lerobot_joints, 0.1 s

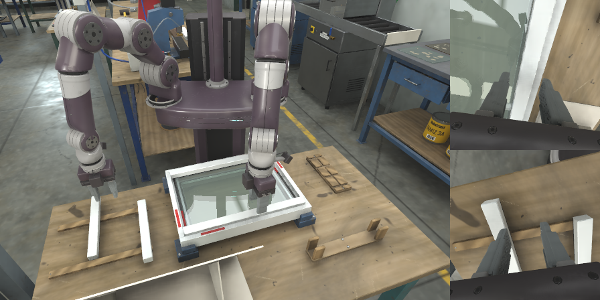R joints 30 33 27 108 -2 13 -44, 347 -355 78, -2 0 -100, -28 96 1, 44. L joints -10 27 30 101 0 22 -61, 421 126 117, 2 0 -100, 94 33 2, 44. Torso joints 774. Base. Camera 975 41 741, -79 -1 -61, 0 100 -1
{"right_j1.pos": 29.9, "right_j2.pos": 32.9, "right_j3.pos": 27.2, "right_j4.pos": 107.6, "right_j5.pos": -1.7, "right_j6.pos": 13.1, "right_j7.pos": -44.4, "right_grip.pos": 47, "left_j1.pos": -10.0, "left_j2.pos": 26.6, "left_j3.pos": 29.9, "left_j4.pos": 100.8, "left_j5.pos": -0.3, "left_j6.pos": 21.5, "left_j7.pos": -60.6, "left_grip.pos": 47, "t1.pos": 773.8, "forward.pos": 0.0, "left.pos": 0.0, "turn_left.pos": 0.0}

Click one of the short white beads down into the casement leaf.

{"right_j1.pos": 33.2, "right_j2.pos": 37.4, "right_j3.pos": 24.8, "right_j4.pos": 101.1, "right_j5.pos": -9.1, "right_j6.pos": 19.4, "right_j7.pos": -41.2, "right_grip.pos": 47, "left_j1.pos": -4.8, "left_j2.pos": 19.6, "left_j3.pos": 32.4, "left_j4.pos": 109.1, "left_j5.pos": -0.7, "left_j6.pos": 18.5, "left_j7.pos": -59.0, "left_grip.pos": 47, "t1.pos": 773.6, "forward.pos": 0.0, "left.pos": -0.2, "turn_left.pos": 0.0}
